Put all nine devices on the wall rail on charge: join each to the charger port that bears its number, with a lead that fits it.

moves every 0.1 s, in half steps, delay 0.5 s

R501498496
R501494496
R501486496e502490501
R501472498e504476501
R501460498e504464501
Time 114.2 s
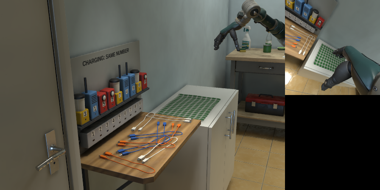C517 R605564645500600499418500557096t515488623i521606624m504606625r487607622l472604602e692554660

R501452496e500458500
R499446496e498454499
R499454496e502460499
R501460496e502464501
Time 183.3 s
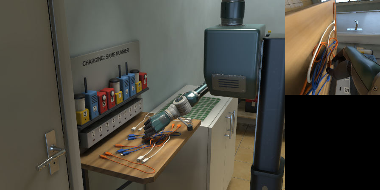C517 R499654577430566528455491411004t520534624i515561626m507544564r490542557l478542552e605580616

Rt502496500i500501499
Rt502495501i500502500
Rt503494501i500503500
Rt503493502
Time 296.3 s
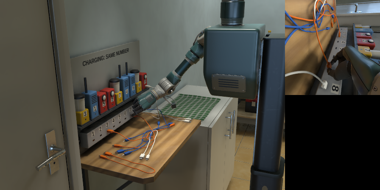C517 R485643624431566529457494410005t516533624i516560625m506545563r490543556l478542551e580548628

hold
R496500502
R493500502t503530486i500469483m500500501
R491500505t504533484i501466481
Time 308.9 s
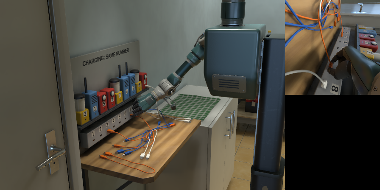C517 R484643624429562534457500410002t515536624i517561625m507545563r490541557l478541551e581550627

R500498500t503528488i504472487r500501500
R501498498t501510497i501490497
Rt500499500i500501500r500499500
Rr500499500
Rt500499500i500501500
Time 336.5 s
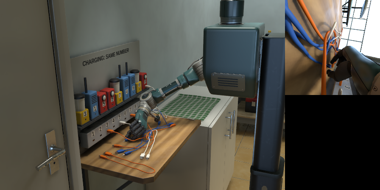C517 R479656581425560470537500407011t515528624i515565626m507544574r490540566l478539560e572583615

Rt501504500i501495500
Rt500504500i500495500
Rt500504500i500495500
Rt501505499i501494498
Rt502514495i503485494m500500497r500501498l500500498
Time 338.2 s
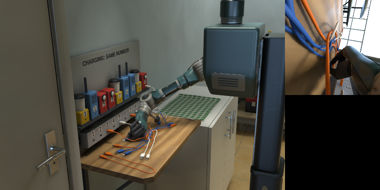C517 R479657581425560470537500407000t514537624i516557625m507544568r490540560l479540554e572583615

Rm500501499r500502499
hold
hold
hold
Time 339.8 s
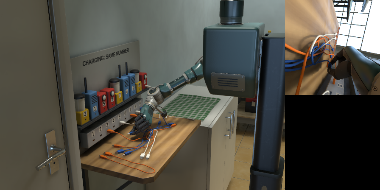C517 R486647582422560480525501403001t516535624i516557625m507545563r490543556l478542550e585576620

R514444567500540500500
R508446570500536500500
R502450572502530501500
R493456571502518501500
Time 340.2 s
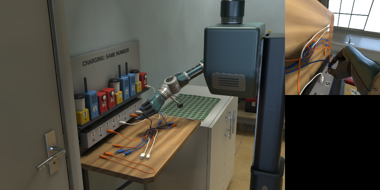C517 R495633594420559510489501401000t515536624i516557625m507545563r490543556l478542550e604562623

R486464563
R483478545
R481488528
R487494510
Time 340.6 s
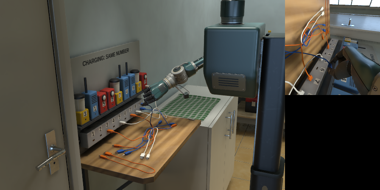C517 R499621610427559533460501409001t516535624i516557625m507545563r490543556l478542550e613551623

hold
hold
hold
Rt500511497
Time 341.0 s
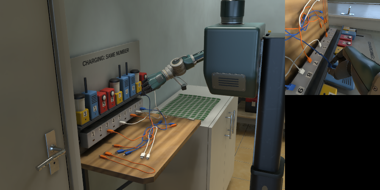C517 R496614625429559539452501412001t516535624i516557625m507545563r490543556l478542550e613549624

hold
hold
hold
hold
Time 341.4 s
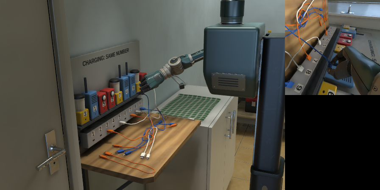C517 R495614626429559539452501412001t516535624i516557625m507545563r490543556l478542550e612549624

R500498497
hold
hold
hold
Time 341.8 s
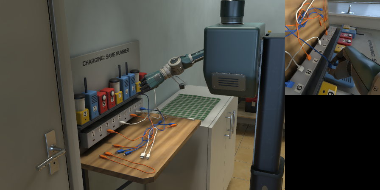C517 R495614626429559539452501412001t516535624i516557625m507545563r490543556l478542550e612549624

hold
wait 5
Rt499510496
hold
hold
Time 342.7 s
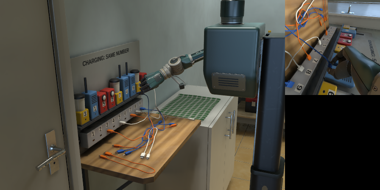C517 R495614626429559539452501412001t516535624i516557625m507545563r490543556l478542550e612549624

hold
hold
hold
hold
hold
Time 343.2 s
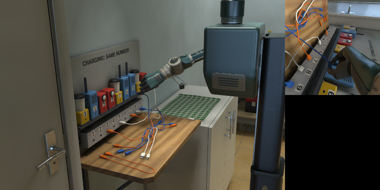C517 R495614626429559539452501412001t515535624i516557625m507545563r490543556l478542550e612549624

R493494499496496492500
R488492503491492485500
R489494504494494488500t502512497i502488496
R494498501t502510497i502489496
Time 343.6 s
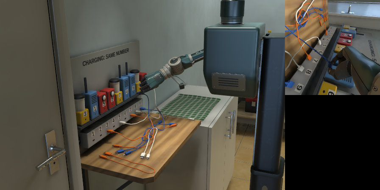C517 R495614626429559539452501412001t515535624i516557625m507545563r490543556l478542550e612549624

R496498499
Rt501510497
R496498499
R496496499
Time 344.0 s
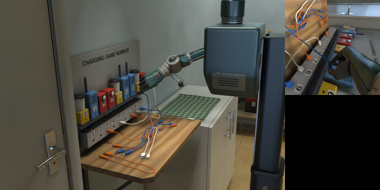C517 R493613627432565534455501410001t515535624i516557625m507545563r490543556l478542550e609550625

R494496498
R496498499
hold
hold
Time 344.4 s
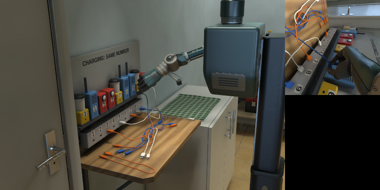C517 R492614628433565534456501410001t515535624i517557625m507545563r490543556l478542550e608550625

R498498496
hold
Rt501513496i502487496l501500501
R497500498t502518493i503482493
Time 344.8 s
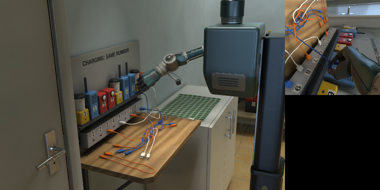C517 R491614628433565534456501410001t515535624i517557625m507545563r490543556l478542550e607550625

R496500499502502501500t501517494i502483494
R494500501t502520492i502480491
R493500502t502523490i503476488
R491498505t503527488i505472486
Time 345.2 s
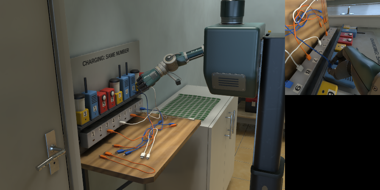C517 R491613628433565534456501410001t516535624i517557625m507545563r490543556l478542550e607550625

R491498508t503530486i506470484
R492498507t504533483i507467481
R491498508t504535482i507465480
R490498510i507465479
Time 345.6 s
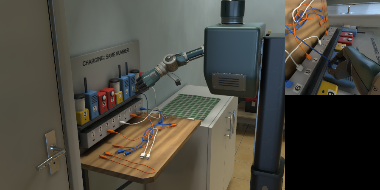C517 R491614628432565535455501411000t516536624i516557625m507545563r490543556l478542551e607551625

R487498510t504534482
R484498513
R482498514
R482498514
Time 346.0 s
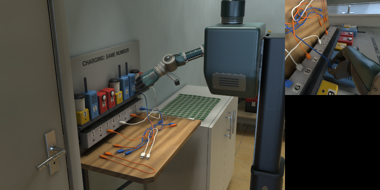C517 R490614629433565534455501410000t516537623i517557625m507545563r490543556l478542551e606551625

R483498512
R486498512
hold
hold
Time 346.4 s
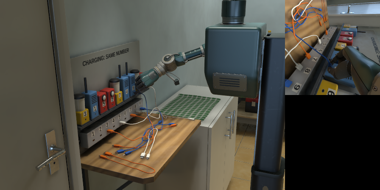C517 R489614630432565534456501410000t516537623i516557625m507545563r490543556l478542551e604552625

R493500505
R503500500t502526488i505472486
R501500498t501509497i502490497
Rt501500500i500501500
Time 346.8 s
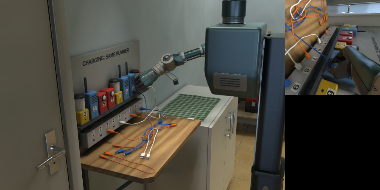C517 R488614630433566534456501410000t517537623i516557625m507545563r490543556l478542551e604552626

R500498500t501499500i500501500
Rt500499500i499501500
Rt500498500i499501500
Rt500496500i500503499
Ri500503499
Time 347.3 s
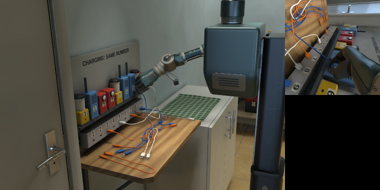C517 R488614630432565535455501411000t516537623i517557625m507545563r490543556l478542551e605552625

hold
Rm500500502r500499501l500499501
Rt499499500m500499505r500500503l500500503
Rt499499501m500498507r500499504l500499504
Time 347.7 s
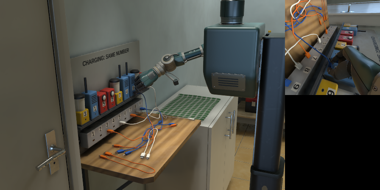C517 R488614630432565535455501411003t516535624i516561626m507545563r490543556l478542551e605552625

Rm500499506r500498507l501498506
Rt499499500i499500500m499501504
R501498496m499501503r500499504l500499502
Rr500500502l500500502
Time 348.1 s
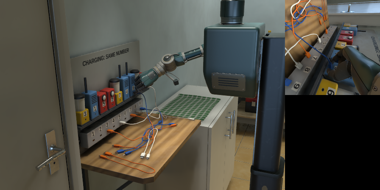C517 R489614630432565535455501411008t516532624i516564625m507545563r490543556l478542551e605551625

Rm500500502r500500502
R504496495m500500502
R509492492l500499501
R517484488
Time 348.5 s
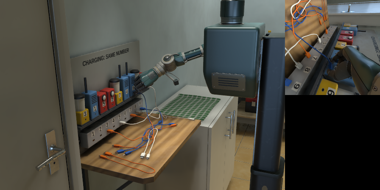C517 R489614630432565535455501411009t515530624i516564625m507544570r490540563l479540557e605551625

R525474484
R530468485t500497500i500503500
R531464486
R540464501
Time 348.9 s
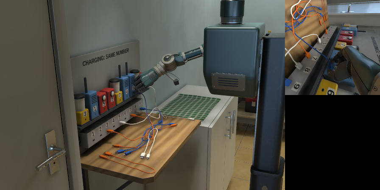C517 R489613630433565535455501411009t515530624i515564625m506544573r490540566l479540559e606551625

R554466519500500503500m500499500
R562478538
R559492554500500503500
R548506566500502503500
